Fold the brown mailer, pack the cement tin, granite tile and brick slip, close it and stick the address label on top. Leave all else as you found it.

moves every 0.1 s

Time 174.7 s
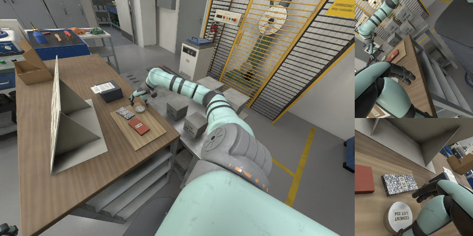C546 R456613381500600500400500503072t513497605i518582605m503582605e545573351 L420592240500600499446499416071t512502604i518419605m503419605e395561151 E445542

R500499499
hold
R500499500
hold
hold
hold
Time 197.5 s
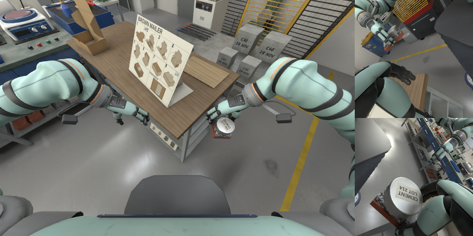C558 R535588304500600500400500503049t513510605i518571606m503571605e622566279 L461588303499600500400499496071t512502604i518419605m503419605e377558268 E500550

B501571421
B501570422
B501568424
B500566427
B500564429
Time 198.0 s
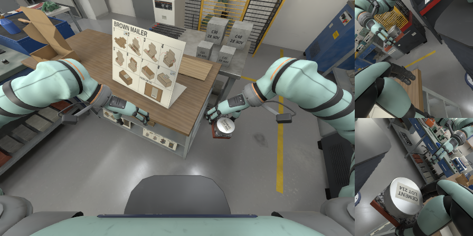C558 R535588303500600500400500503049t513510605i518571606m503571605e622566278 L461588302499600500400499496071t512502604i518419605m503419605e376557269 E500550

B501561432
B500559435
B500556438
B500552442
B500547447
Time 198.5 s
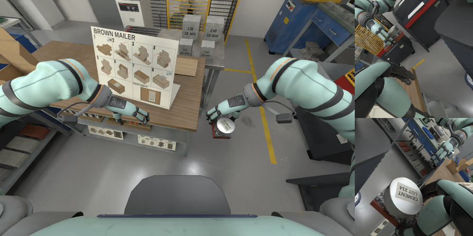C558 R535588303500600500400500503049t513510605i518571606m503571605e622566277 L461588302499600500400499496071t512502604i518419605m503419605e376557269 E500550

B500544451
B499540456
B499535461
B499531465
B499527470
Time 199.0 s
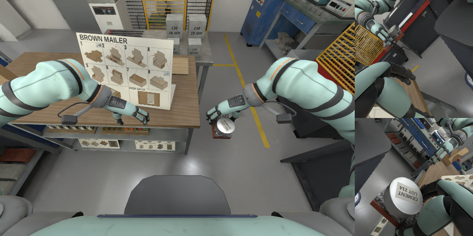C558 R535588303500600500400500503049t513510605i518571606m503571605e621566275 L461588302499600500400499496071t512502604i518419605m503419605e375557270 E500550

B499522476
B500517481
B500512486
R502498499 B500507492
hold
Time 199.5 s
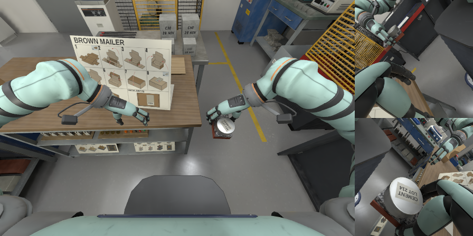C558 R535588303500600500400500503049t513510605i518571606m503571605e621566274 L461588302499600500400499496071t512502604i518419605m503419605e375557271 E500550

B500503500
B500508501
B500514501
B501519501
B501525501
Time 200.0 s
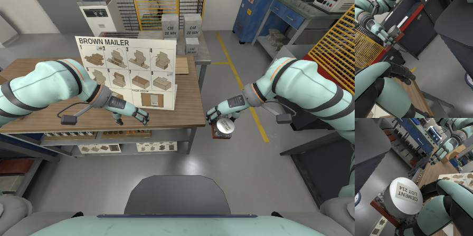C558 R535588303500600500400500503049t513510605i518571606m503571605e620566274 L460588302499600500400499496071t512502604i518419605m503419605e374557271 E500550

B501530500
B502535500
B502539501
Rt502535490i498477495m501487497 B501544501
B501548501
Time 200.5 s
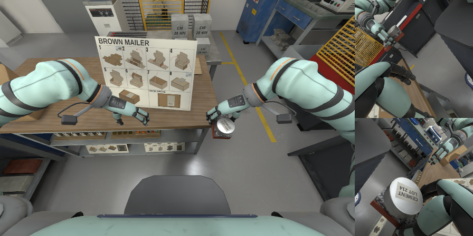C558 R535588303499600499400499503049t513510605i517571605m504571605e622566273 L460588302499600500400499496071t512502604i518419605m503419605e376557271 E500550

B502552501
B503556501
B502559502
B502562502
B503565501
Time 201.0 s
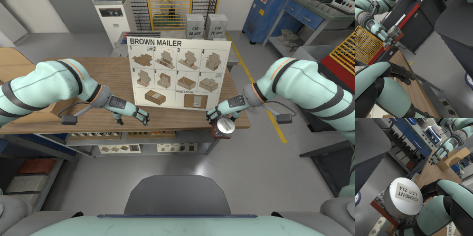C558 R535588303500600500400500503049t513509605i517570605m504571605e623566273 L460588302499600500400499496071t512502604i518419605m503419605e377557271 E500550

B503567501
B502569501
B502571502
B503572502
B503572501
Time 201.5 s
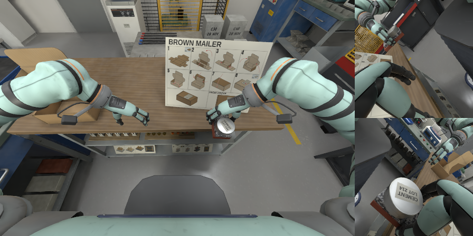C558 R535588303500600500400500503049t513509605i517570605m504571605e624566274 L461588302499600500400499496071t512502604i518419605m503419605e378557271 E500550

B503572501
B503573502
B503572502
B503571501
B502570501
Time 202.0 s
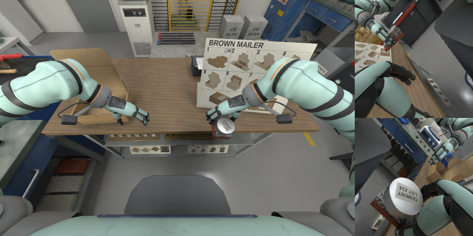C558 R535588303500600500400500503049t513509605i517570605m504571605e624566273 L461588302499600500400499496071t512502604i518419605m503419605e378557271 E500550

B502568502
B503566502
B503563501
B502560501
B502558501
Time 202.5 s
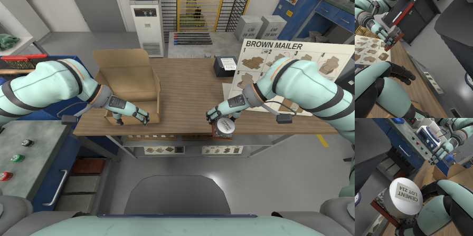C558 R535588303500600499400500503049t513509605i517570605m504571605e624566273 L461588302499600500400499496071t512502604i518419605m503419605e378557271 E500550

B502554501
B502549501
B502546501
B502542501
B501537501
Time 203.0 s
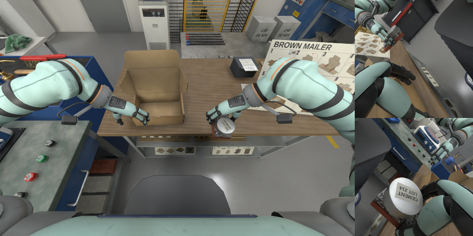C558 R535588303500600500400500503049t513509605i517570605m504571605e623566273 L461588302499600500400499496071t512502604i518419605m503419605e377557271 E500550

B501532501
B501527500
B501522500
B501517500
B500511500
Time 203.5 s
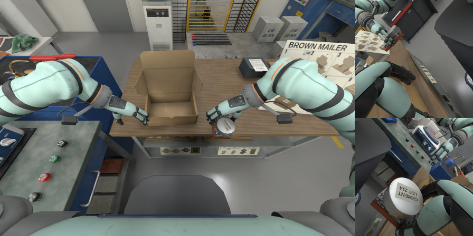C558 R535588303500600500400500503049t513509605i517570605m504571605e621566274 L461588302499600500400499496071t512502604i518419605m503419605e375557271 E500550

B500505500
hold
hold
hold
hold
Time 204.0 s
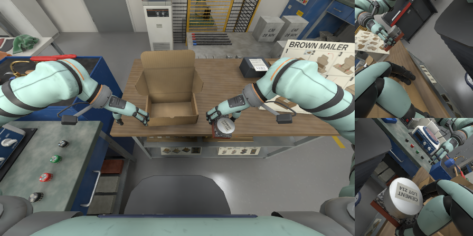C558 R535588303500600500400500503049t513509605i517570605m504571605e620566274 L460588302499600500400499496071t512502604i518419605m503419605e374557271 E500550

hold
Rt501535490i501478496m500488498 B499500501
B490499505
B477498512
B467497517
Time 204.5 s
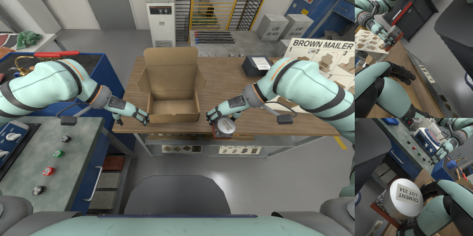C559 R535588302500600499400500503049t510510605i518570605m504571605e620566272 L461588301499600499400499496071t512502604i518419605m503419605e374557271 E500550

B467497517
B476498512
Rt505535490
hold
hold
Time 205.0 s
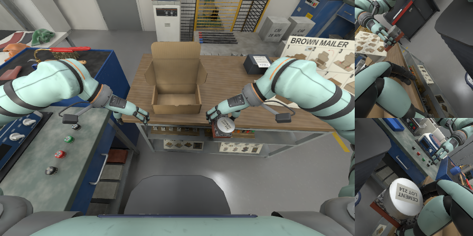C558 R535588304500600499400500503049t511510605i519570605m504571605e620566274 L461588303499600500400499496071t512502604i518419605m503419605e374558272 E500550

hold
hold
hold
hold
hold
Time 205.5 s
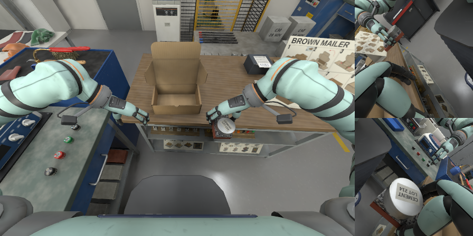C558 R535587303500600500400500503049t511510605i519570605m504571605e620566275 L461588302499600500400499496071t512502604i518419605m503419605e374557272 E500550

Rt505535490i498478496m500487498
hold
R499498504 L497498504501498498500t500497500i500503500m500503500
R496500517 L491498519502495492500t501492501i500504501
R492502530 L486498534502492487500t500498500i500501500m500501500
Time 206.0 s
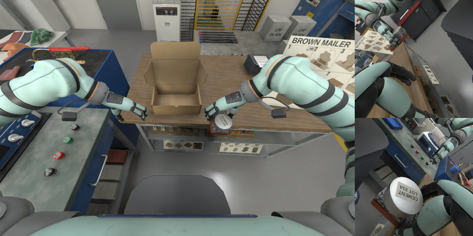C558 R534589309500600499400500503049t514509605i517571605m503571605e618567276 L458588309507600501401507490064t513498605i518422606m503421605e373559269 E500550

R491503536 L483499540503490486500t500497500i500503500m500504500
R492503537 L483500541503490486500t500497500m500505500
R492502536 L484499540503490486500t500496500i500503500m500505500
R490502533 L485498539504490486500t500496500i500503500m500505500
R484502528e474507521 L485498538504490486500t500496500i500503500m500505500
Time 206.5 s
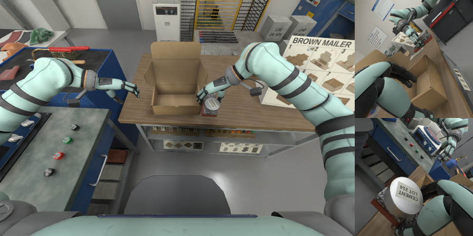C558 R528591329500600499400500503049t514509605i517571605m503571605e607570287 L450588332533594510410535474055t513494605i518426606m503428605e373569265 E500550

R477502524 L487499532503491489500t500496500i500503500m500505500
R471502520t501535490 L493499516502495494500i500503500m500503500
R468501518 Lt500498500i500503500
R467501517 L501498499501499500500i500503500
R467502515 Lt500494500i500503500m500502500
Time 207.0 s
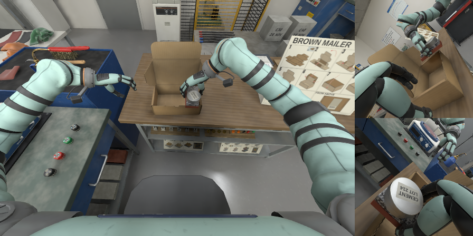C558 R512594340500600499400500503049t513510605i517571605m503571605e591572298 L448588338540591514415542469047t513490605i517430606m503431605e375573265 E500550

R466502514 Lt501487498i500507499m500505499
R466502514 Lt500501500i500501500m500499500
R466502514 Lm500498500
R466502513
R465502513 Lt500503500
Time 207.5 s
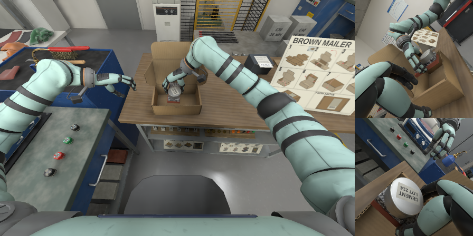C558 R493597348500600499400500503049t513510605i517571605m503571605e572571305 L448588338540591514415542469045t513489605i518432606m503432605e376573265 E500550

R471501511
R486499505
L501498498
R502497498501500500500
hold
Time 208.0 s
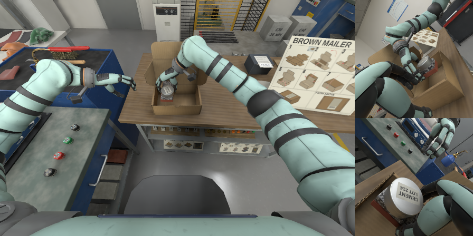C558 R487598351500600500400500503049t512510605i517571605m503571605e564570307 L448588338540591514415542469046t513490604i518432606m503431605e375573265 E500550

hold
hold
L501498498
hold
L502498498
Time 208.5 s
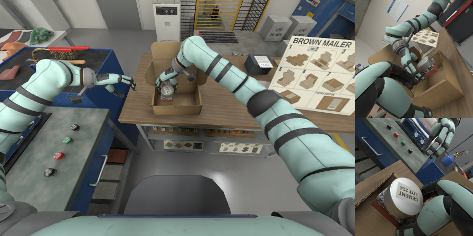C558 R487598351500600500400500503049t512510605i517571605m503571605e564570307 L448588338540591514415542469046t513490604i518432606m503431605e376573265 E500550

hold
hold
R502518503
R503539506
R503542504 L501498499
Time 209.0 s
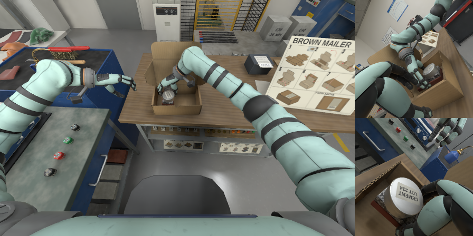C558 R487609353500600499400500503049t512510605i517571605m503571605e563574305 L448588338540591514415542469046t513490604i518432606m503431605e376573265 E500550

R502535500
R501523498
R501514498501499500500t501527494i501483498m500490498
R501506498t500509499i500494500m500497500
Rt500499500i500501500m500501500
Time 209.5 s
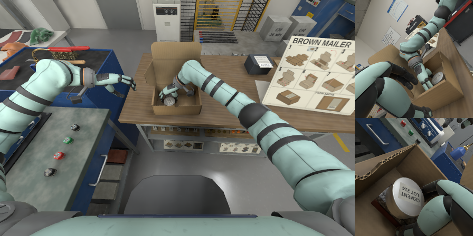C558 R487620353500600500400500502050t512508604i517571605m503571606e561580303 L448587338540591514415542469046t513490604i518432606m503431605e375573265 E500550

Rt500499500
Rt500499500i500502500m500502500
Rt500499500i500502500m500503500
Rt500495500i500506500m500506500
Rt501491500i500508500m500511500
Rt501494500i500505500m500512500
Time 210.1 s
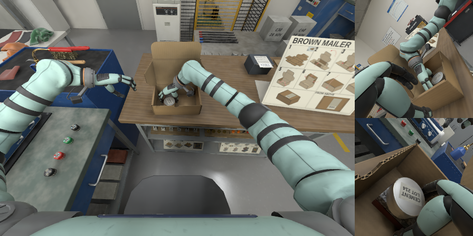C558 R487620353500600500400500502067t513500605i517580605m503579605e561580303 L448588338540591514415542469046t513490604i518432606m503431605e375573265 E500550

Rt500498500i500501500m501510500
Ri500498500m501506499
Rt500501500
Rm500500499
Rm500496500
Ri501500500m500494501
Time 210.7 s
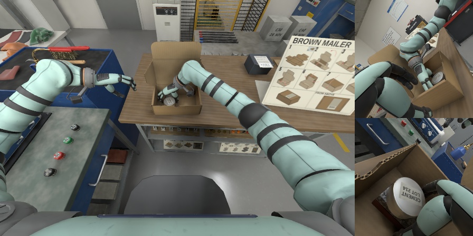C558 R488620353500600500400500502069t513500605i517578605m504586604e561580303 L448588338540591514415542469046t513490604i518432606m503431605e376573265 E500550

Rm500494501
Rm499494501
Rm499495500
R502498499m500495500
hold
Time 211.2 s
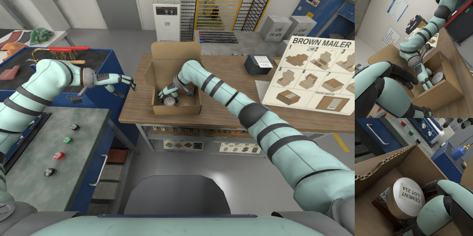C558 R488620353500600500400500502065t513500605i518578605m503578605e561580303 L448588338540591514415542469046t513490604i518432606m503431605e376573265 E500550

Rm500499500
R501499498m500501500
hold
R501487499m500502500 L508489502500497501500
R501468499 L521472509499491502500
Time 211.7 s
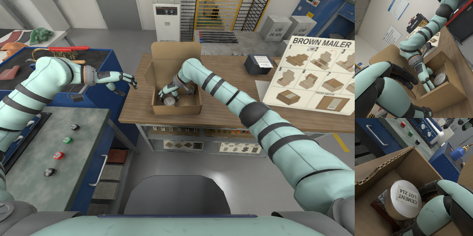C558 R488616353500600500400500502065t513500605i518578605m503578605e562579303 L450584339538591515416541465046t513490604i518432606m503431605e376572266 E500550

R501454499 L530460514499487503500
R502451499 L533455515499486503500
R514461495500502504500t500505500i500496500m500495500 L533456516499485502500e516473533
R534479488501504509500 L533458518499484502500e522474535
R548491483501505512500i500496500m500495500 L535461519498483503500e527471536
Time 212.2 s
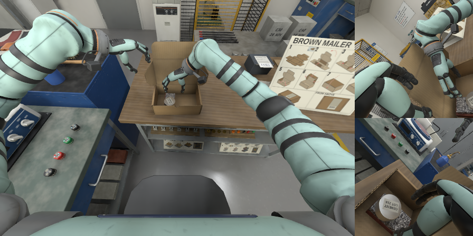C558 R497597350492600502401492506058t513504605i518575605m503574605e573573304 L468562349529593521427536442046t513490604i517432606m503431605e383556283 E500550

R553495482501506514500t500504500i500496500m500495500e553527470 L536463521497482504500e534469537
R553496482501506514500t500504500i500491500m500495500e549526465 L536464522497481504500
R552497482501506514500t500504500i500496500m500495500e545522462 L535465523497481504500
R548498484501505514500t500509500i500495500m500495500e537520460 L533472528497481504500
R542501487501503514500t500504500i500495500m500495500 L530486537497481503500
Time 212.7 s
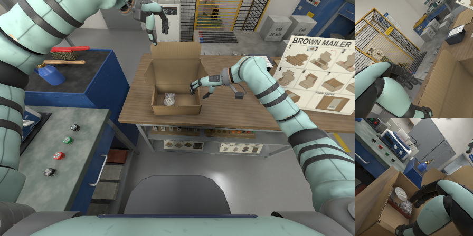C558 R523596342466594507408465516043t513512605i518567606m503567605e599586285 L485546365514597521449525418046t513490604i517432606m503431605e404539301 E500550

R530506492501500515500t500504500m500495500 L527497542497481502500
R516513499501497517500t500504500i500495500m500495500 L525502540498482502500
R507516502502496515500i500495500m500495500 L523509529499484502500
R503515501502497510500t500504500 L519519513500487501500
R500513499501499505500m500499500 L512519501501492501500
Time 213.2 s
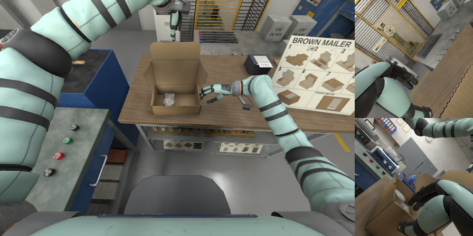C558 R529603341443582508419443510031t513517605i518560606m503560605e599597273 L497552380506598519474520405046t513490604i517432606m503431605e428534309 E500550

R499512498t501512498i499492498m500496499 L504509497501496500500
R499508499t500502500i500499500m500499500
R499503499i500502500 L499499499501500500500
Rm500500501
R499502500499499499500i500502500m500499500
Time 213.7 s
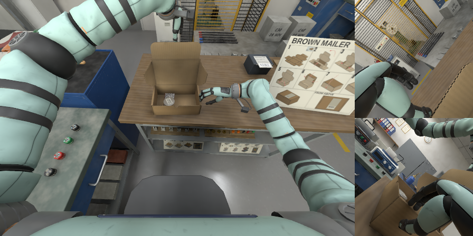C558 R529605341442581508419442510028t513520605i518560605m503561605e598599272 L498554380505598520476521405046t513490604i517432606m503431605e430535310 E500550

hold
Rm500498500
R498502499
Rm500497501 L498498499
L497498499
hold
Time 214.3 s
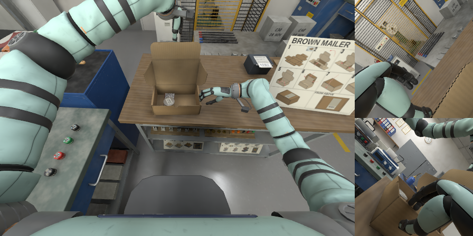C558 R529605341442581507419442510029t513519605i518560605m503561605e598599273 L498554380505598520476521405046t513490604i517432606m503431605e429535310 E500550

Ri500499500m500496500
hold
Rm500495500
hold
R498503500m501495500
R498504500
hold
Rm500494500
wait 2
Rm500494499 L499501485
L498502470
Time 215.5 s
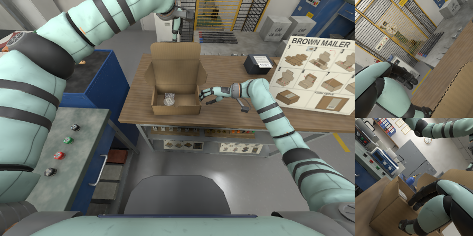C558 R529605342442581508420441510029t513519605i518560605m504561606e598599273 L498554378505598520476521405046t513490604i517432606m503431605e428536309 E500550

Rm500493499 L498502465
R498504499 L498503464
L499506465
L499511467499498500500
Rm500493499 L499518473499497500500t500502500
